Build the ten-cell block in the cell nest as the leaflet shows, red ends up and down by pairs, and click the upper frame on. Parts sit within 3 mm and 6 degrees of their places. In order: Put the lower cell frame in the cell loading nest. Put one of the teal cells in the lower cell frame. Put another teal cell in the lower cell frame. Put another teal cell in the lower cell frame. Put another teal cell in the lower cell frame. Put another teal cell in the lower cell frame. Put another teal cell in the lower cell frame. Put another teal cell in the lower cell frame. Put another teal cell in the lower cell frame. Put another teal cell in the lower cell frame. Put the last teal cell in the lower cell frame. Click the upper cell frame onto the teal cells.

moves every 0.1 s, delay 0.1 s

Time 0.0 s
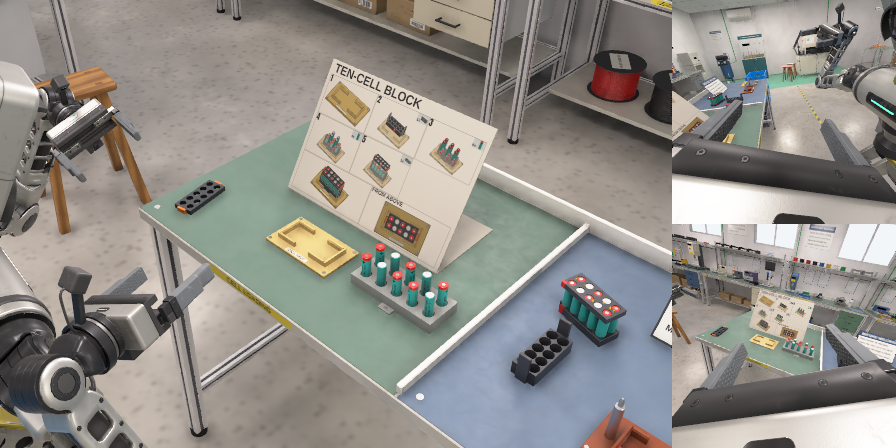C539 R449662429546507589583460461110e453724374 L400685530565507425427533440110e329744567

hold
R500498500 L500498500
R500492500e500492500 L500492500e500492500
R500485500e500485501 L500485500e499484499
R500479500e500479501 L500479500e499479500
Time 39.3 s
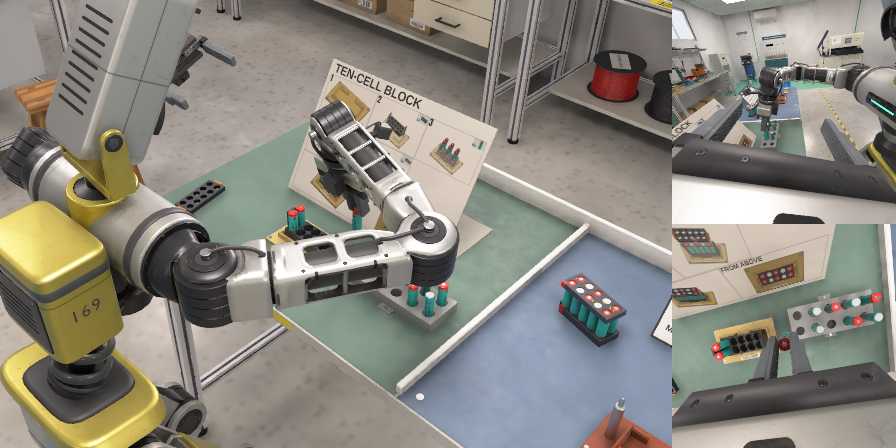C539 R509711527522595521571499430017e531671450 L445657545575507435437533430110e369715572

R469500534
R473500529
R479501522
R484502517
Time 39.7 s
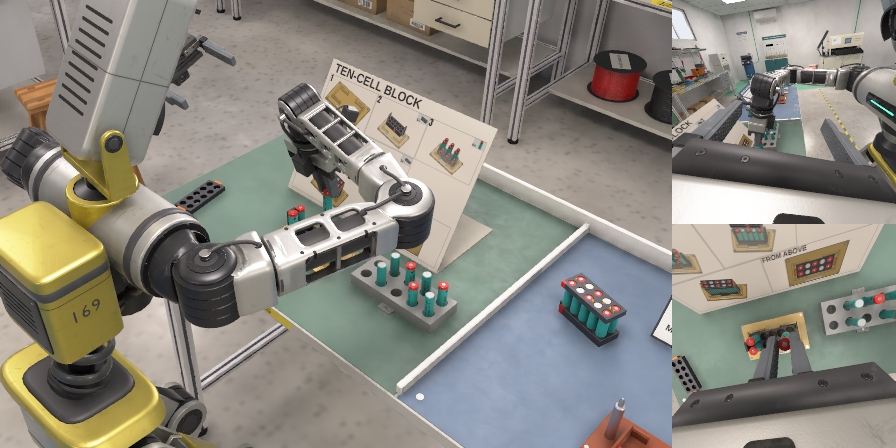C539 R496711541522595521571499430017e525670469 L445657545575507435437533430110e369715572

R488504513
R490506511
R494505507
hold
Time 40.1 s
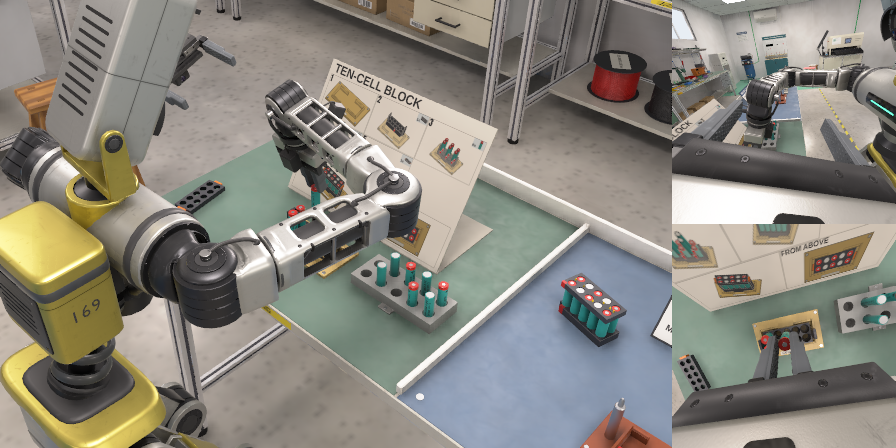C539 R490713547522595521571500430017e520670477 L445657545575507435437533430110e369715572

hold
hold
hold
R500510499
R500520499499500500500
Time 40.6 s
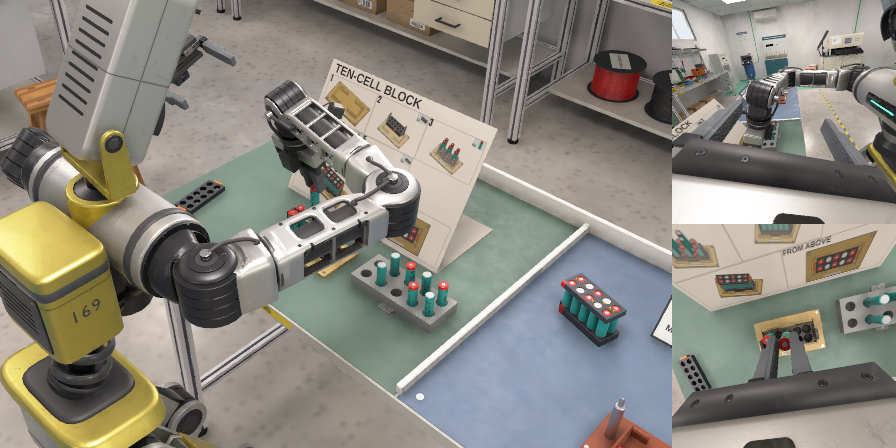C539 R490714547521595522571500430017e520670477 L445657545575507435437533430110e369716572

R500525499
R500524500
R500521500
R500517501
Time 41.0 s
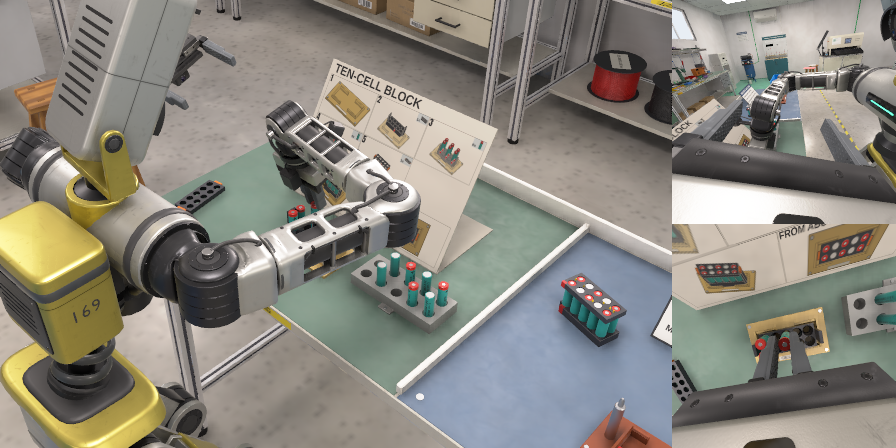C539 R491725547521595521571499430017e521676477 L445657545575507435437533430110e369716572

R500516500
R500515500500500500510
R500509500500500501509
hold
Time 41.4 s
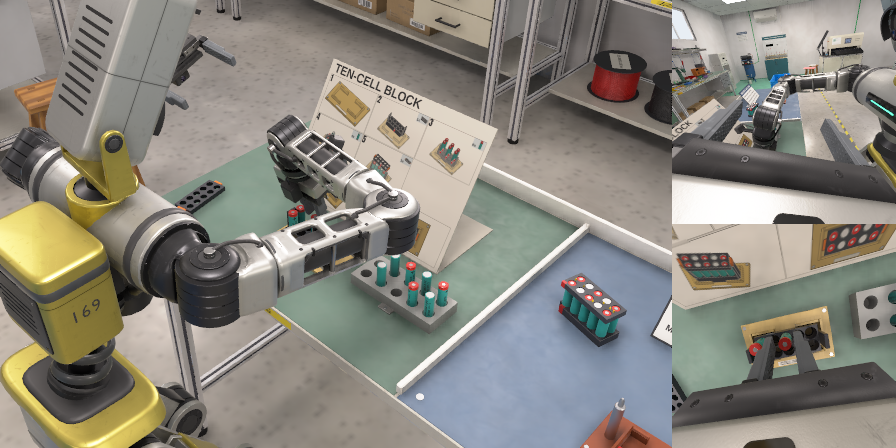C539 R490731547521596520571499430027e521679477 L445657545575507435437533430110e369715572

hold
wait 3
R501490499
R503481497
R511484491
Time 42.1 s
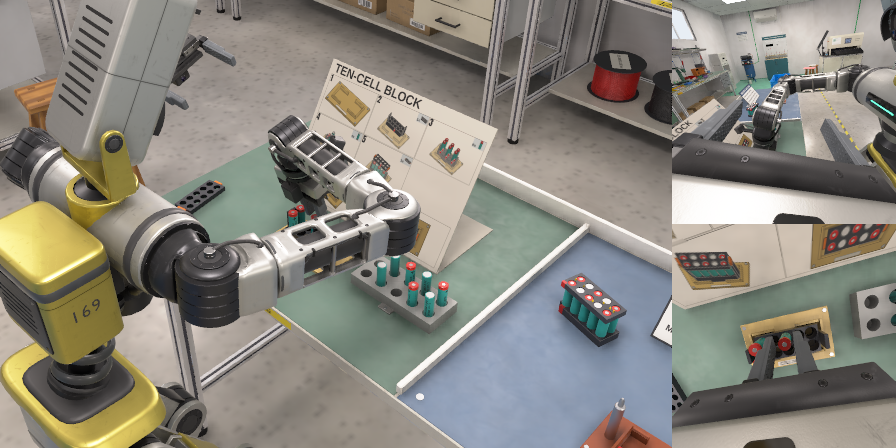C539 R491730547521596521571500430026e521679476 L445657545575507435437533430110e369716572

R521493484500499499500
R531498477
R536500472501500500503
R539501470
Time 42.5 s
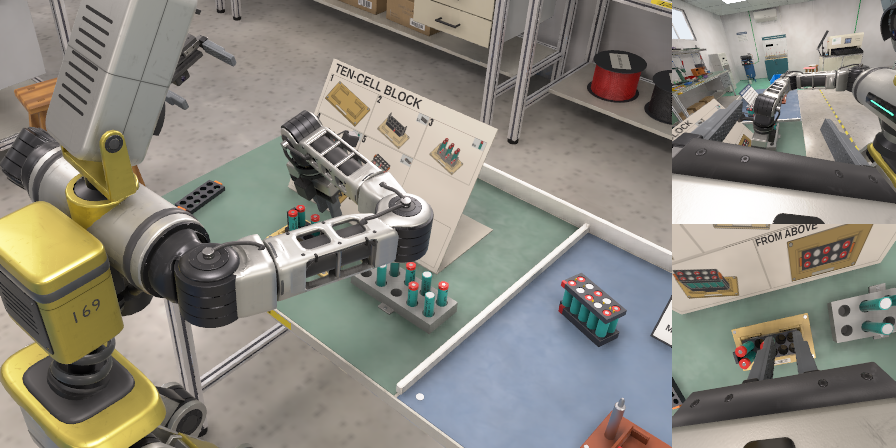C539 R499725540522595521572499430026e526677467 L445657545575507435437533430110e369716572

R540501470
R539502470500500499500e510497457
R539502470
R539501470
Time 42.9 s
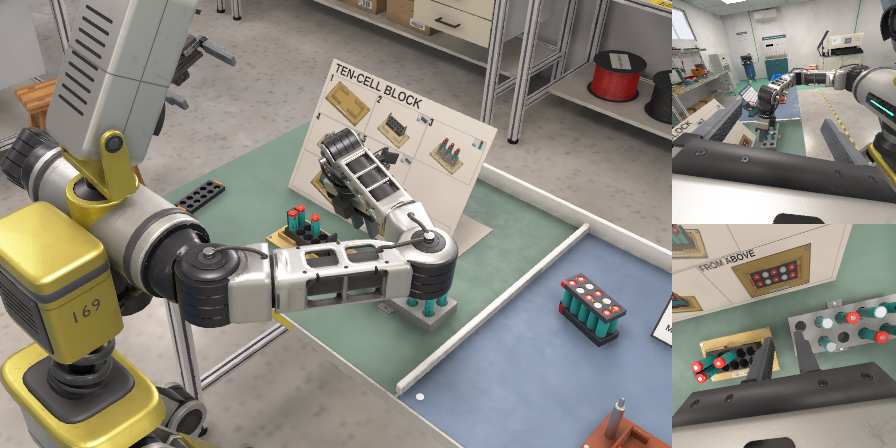C539 R517726527522595522572500430029e532677448 L445657545575507435437533430110e369716572

R538501471500500500500
R531501476
R522501482500500499500
R512501491
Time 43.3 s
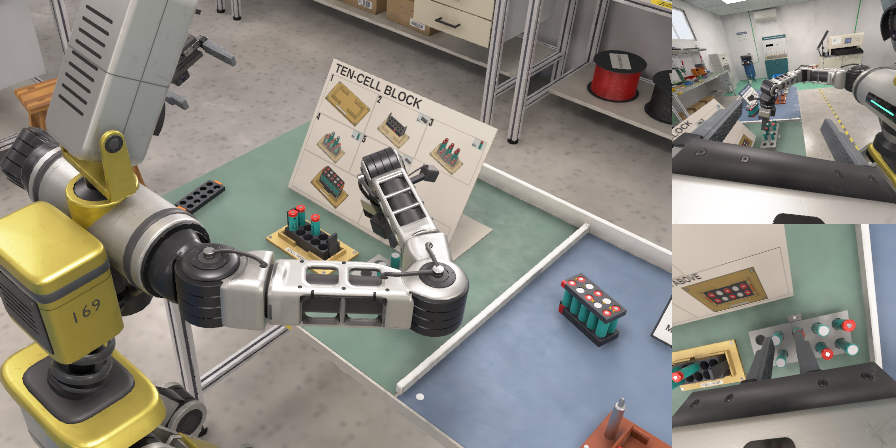C539 R532726515522595522572500430029e533677431 L445657545575507435437533430110e369716572

hold
R501500500500500500500
hold
R500501500
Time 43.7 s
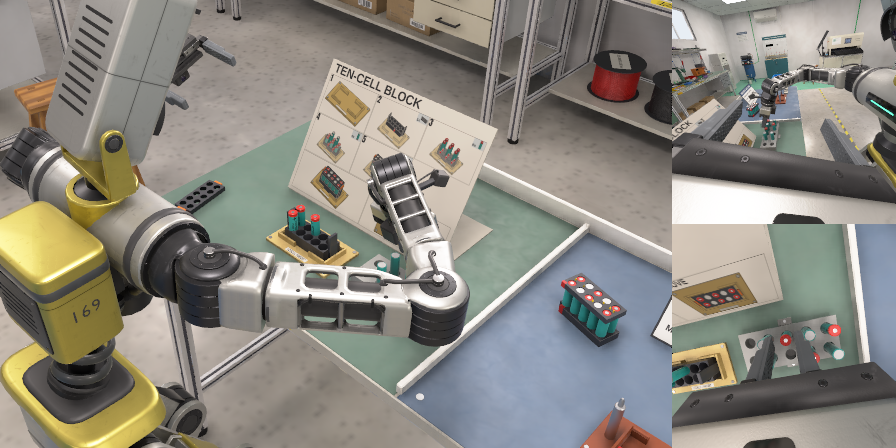C539 R535726512522595523572500431029e533677428 L445657545575507435437533430110e369716572

R500507500
R500513500
R500515500
R499513500500501501500
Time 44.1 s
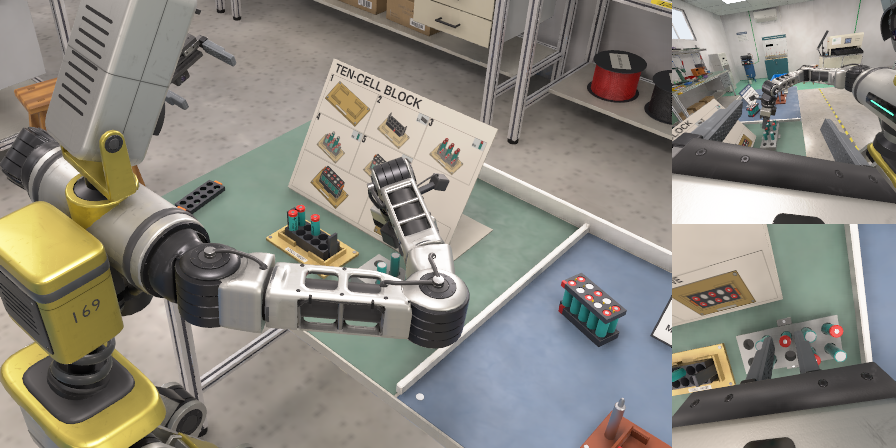C539 R535729512522595523572500431029e533678428 L445657545575507435437533430110e369715572

R500507500
hold
hold
R500500500500500500471
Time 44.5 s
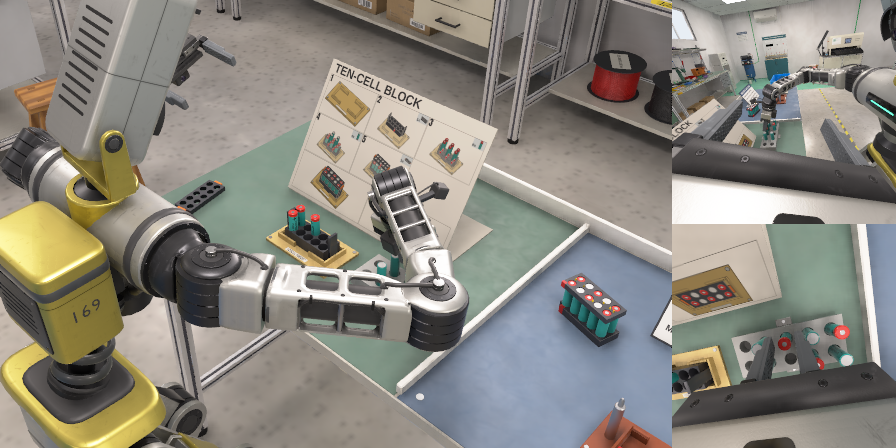C539 R535733512522595522571500430029e532679428 L445657545575507435437533430110e369715572

hold
hold
hold
R499498500
R500487500
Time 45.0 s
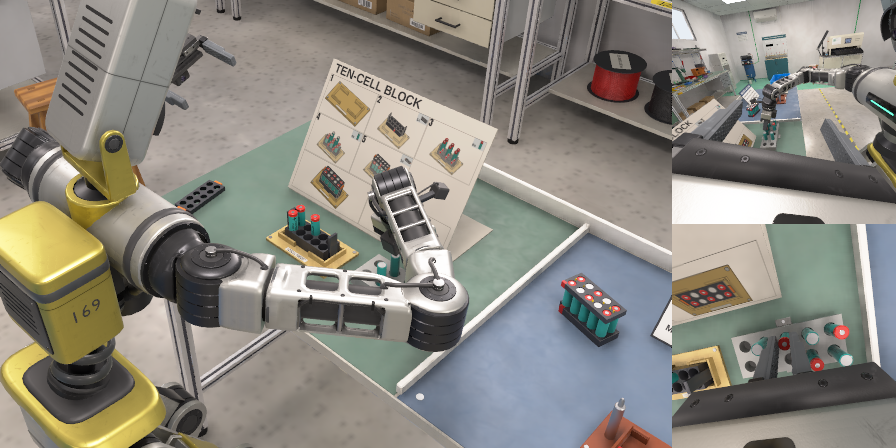C539 R535733512522595522571500430017e532679428 L445657545575507435437533430110e369715572

R500473500
R500461500e501483501
R498456502
R489463507
